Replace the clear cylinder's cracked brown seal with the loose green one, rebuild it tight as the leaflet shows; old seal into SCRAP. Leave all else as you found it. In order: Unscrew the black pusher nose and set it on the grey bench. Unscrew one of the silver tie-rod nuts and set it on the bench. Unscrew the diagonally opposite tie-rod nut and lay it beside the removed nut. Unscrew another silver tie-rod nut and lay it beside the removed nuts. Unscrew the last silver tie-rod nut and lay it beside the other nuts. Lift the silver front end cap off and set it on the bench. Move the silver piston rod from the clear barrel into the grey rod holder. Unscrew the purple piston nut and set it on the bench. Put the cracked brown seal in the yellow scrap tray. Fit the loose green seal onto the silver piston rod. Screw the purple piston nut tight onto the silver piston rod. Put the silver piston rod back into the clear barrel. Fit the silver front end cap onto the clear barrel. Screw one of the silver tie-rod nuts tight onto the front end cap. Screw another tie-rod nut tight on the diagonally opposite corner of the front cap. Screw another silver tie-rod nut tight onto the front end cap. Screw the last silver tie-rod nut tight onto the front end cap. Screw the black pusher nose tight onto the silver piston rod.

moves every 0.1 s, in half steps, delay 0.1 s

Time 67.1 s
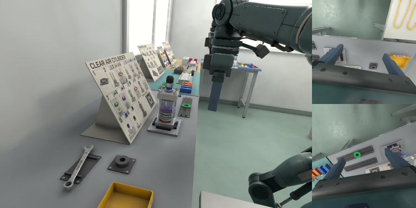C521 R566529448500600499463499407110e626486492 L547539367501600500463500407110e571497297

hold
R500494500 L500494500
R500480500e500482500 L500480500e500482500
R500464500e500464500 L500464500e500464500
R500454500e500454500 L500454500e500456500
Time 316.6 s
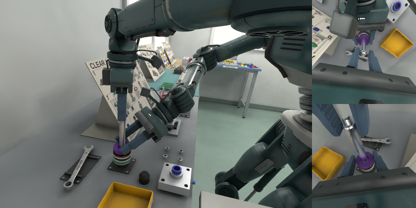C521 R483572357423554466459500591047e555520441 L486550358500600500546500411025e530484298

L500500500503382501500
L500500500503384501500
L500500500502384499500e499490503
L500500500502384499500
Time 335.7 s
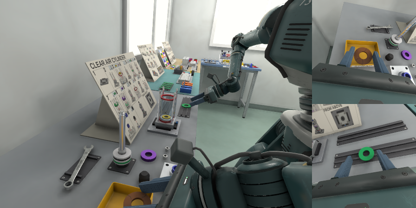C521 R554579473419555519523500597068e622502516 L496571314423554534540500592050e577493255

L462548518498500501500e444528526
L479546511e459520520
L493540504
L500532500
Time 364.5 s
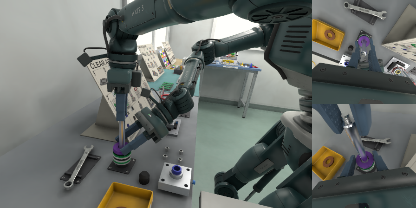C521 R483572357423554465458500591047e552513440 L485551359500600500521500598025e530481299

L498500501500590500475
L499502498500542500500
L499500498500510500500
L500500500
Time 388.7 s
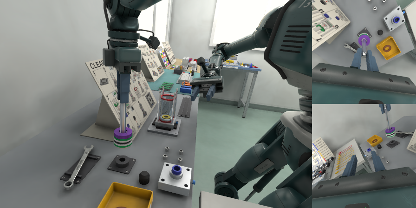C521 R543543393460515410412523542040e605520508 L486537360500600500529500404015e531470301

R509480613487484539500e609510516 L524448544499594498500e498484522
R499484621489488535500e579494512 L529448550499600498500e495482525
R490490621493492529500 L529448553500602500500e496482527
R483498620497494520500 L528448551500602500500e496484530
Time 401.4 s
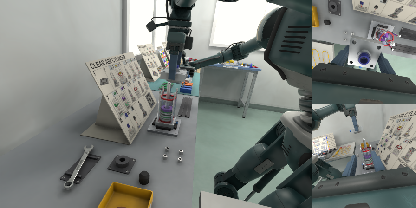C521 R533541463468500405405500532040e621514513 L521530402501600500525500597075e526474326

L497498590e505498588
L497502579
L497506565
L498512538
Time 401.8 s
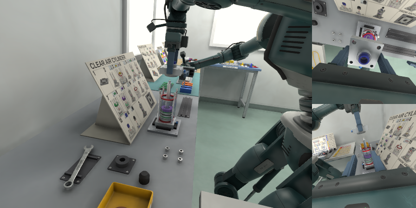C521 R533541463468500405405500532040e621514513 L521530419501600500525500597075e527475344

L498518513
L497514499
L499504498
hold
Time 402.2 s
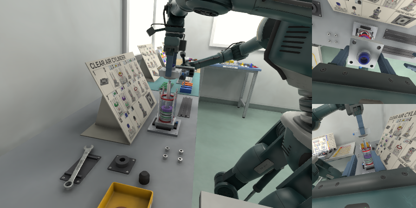C521 R533541463468500405405500532040e621514513 L520533421501600500525500597075e527476346

hold
L500500500
L500504500
L502508499
L502510499
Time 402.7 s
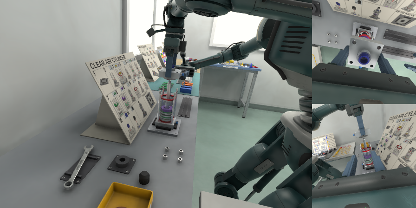C521 R533541463468500405405500532040e621514513 L520534421501600500525500597075e527477346

L502510499
L500510500
L500508500
L500508500
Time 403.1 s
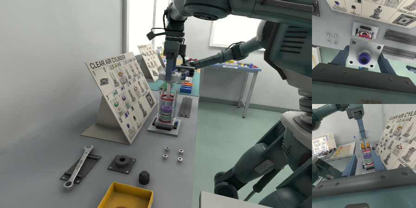C521 R533541463468500405405500532040e621514513 L520537421501600500525500597075e527479346

L502508499
L502508499
L500508500
L500508500
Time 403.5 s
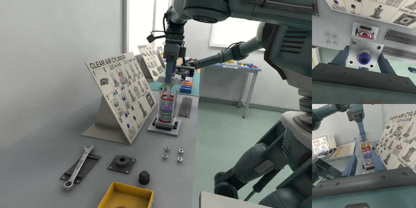C521 R533541463468500405405500532040e621514513 L521539421501600500525500597075e527480345

L500508500
L500508500
L500510500
L500510500
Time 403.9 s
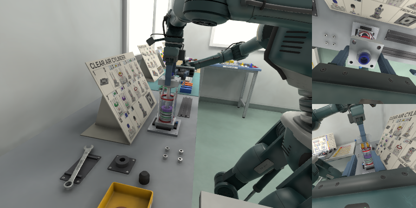C521 R533541463468500405405500532040e621514513 L520542421501600500525500597075e527481346

L500508500
L500508500
L500508500e500498504
L500508500
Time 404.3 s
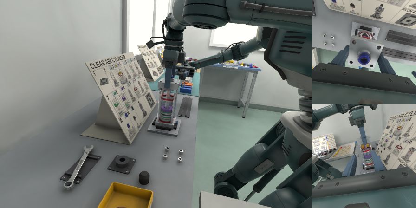C521 R533541463468500405405500532040e621514513 L520545421501600500525500597075e527482346

L500508500
L502510499
L500508500
L500508500
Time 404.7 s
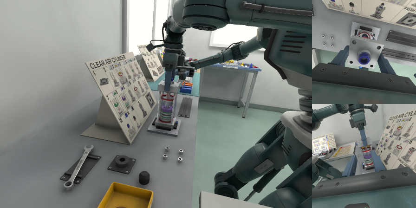C521 R533541463468500405405500532040e621514513 L520547421501600500525500597075e527483346

L500508500
L500508500
L500508500
L500508500
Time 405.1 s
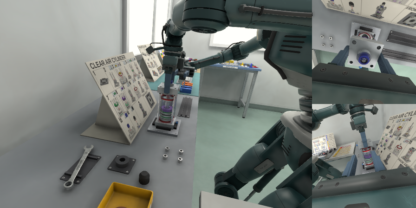C521 R533541463468500405405500532040e621514513 L520549421501600500525500597075e526485346

L500508500
L500510500
L500510500
L500498500
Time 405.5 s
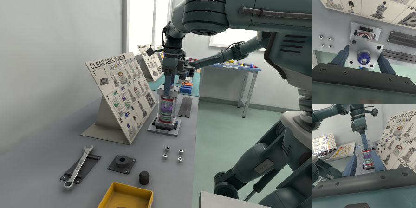C521 R533541463468500405405500532040e621514513 L520550421500600500525500597075e527485346

hold
hold
hold
hold
hold
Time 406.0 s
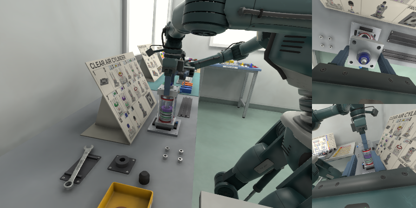C521 R533541463468500405405500532040e621514513 L520551421501600500525500597075e526485346

hold
L500500500
L500502500
L500504500
L500504500
L500502500
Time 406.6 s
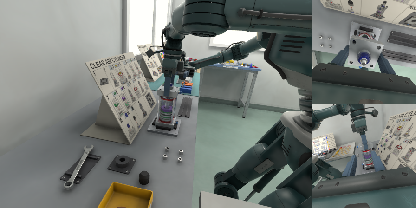C521 R533541463468500405405500532040e621514513 L520552421501600500525500597075e526486346

L500502500
L500504500
L500504500
L500504500
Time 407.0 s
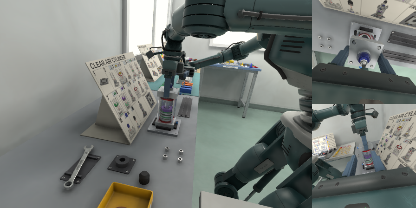C521 R533541463468500405405500532040e621514513 L520553421501600500525500597075e526487346

L500504500
L500504500
L500502500
L500502500
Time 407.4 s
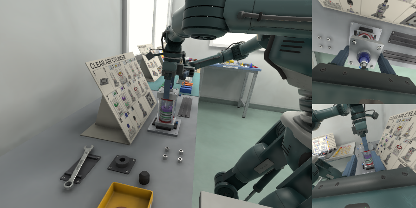C521 R533541463468500405405500532040e621514513 L520554421501600500525500597075e527487346

L500504500
L500504500
L500504500
hold
L500504500500500500500
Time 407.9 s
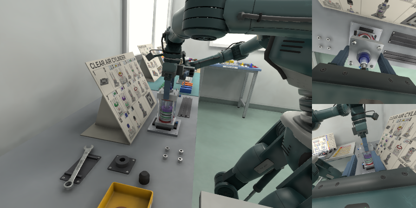C521 R533541463468500405405500532040e621514513 L520555421500600500525500597075e527488346

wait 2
L498502501
L500502500
L502502499
hold
L501502497
hold
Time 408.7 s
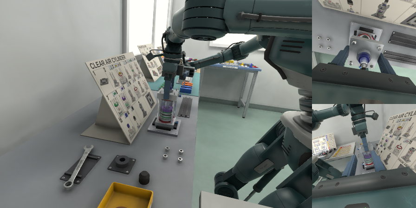C521 R533541463468500405405500532040e621514513 L520555421500600500525500597075e526488346

L498502496
L496502497
L497502499
L496502500
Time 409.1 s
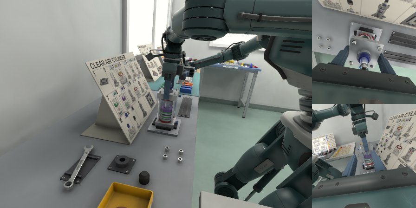C521 R533541463468500405405500532040e621514513 L520555421501600500525500597075e527488346

hold
L496502500
L495502503
L496502505
L498502505
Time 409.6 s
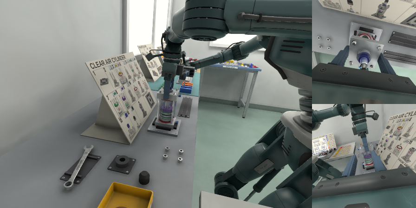C521 R533541463468500405405500532040e621514513 L520555421501600499525500597075e527488347

L499502503
L502502504
hold
L502500504
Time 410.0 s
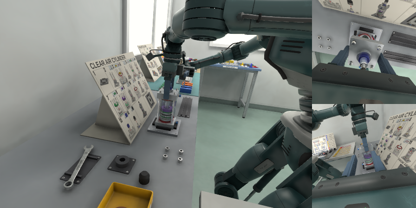C521 R533541463468500405405500532040e621514513 L520555421500600499525501597075e527488347

L503500501
L504500500
L504500500
L504502498
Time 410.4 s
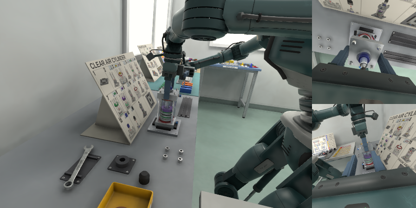C521 R533541463468500405405500532040e621514513 L521555421500600500525500597075e527488346

L503502496
L503502496
L502502495
L500502496
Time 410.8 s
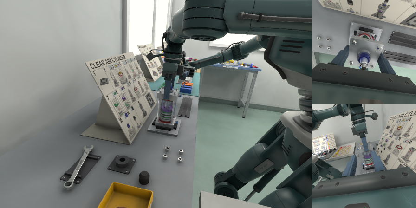C521 R533541463468500405405500532040e621514513 L521555421500600500525500597075e526488346

L497502495
hold
L494502494
L493502495
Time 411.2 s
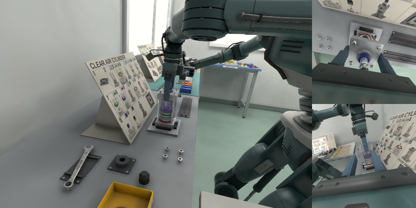C521 R533541463468500405405500532040e621514513 L520555420501600501525499597075e526488345

L492504498498500501500
hold
L490502499
L488502499
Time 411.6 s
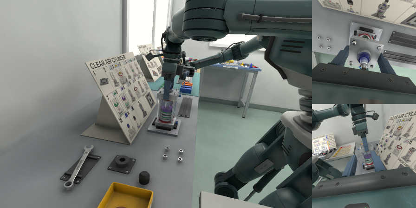C521 R533541463468500405405500532040e621514513 L520555421501600500525500597075e527488346

L489502501
hold
L492502502
L494502506
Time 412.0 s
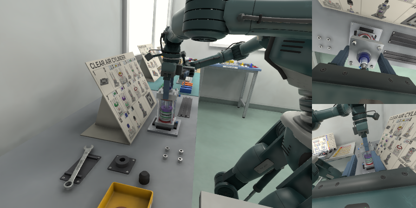C521 R533541463468500405405500532040e621514513 L520554421502600500525500597075e527488347

L494500506
L497500506
hold
L499500507
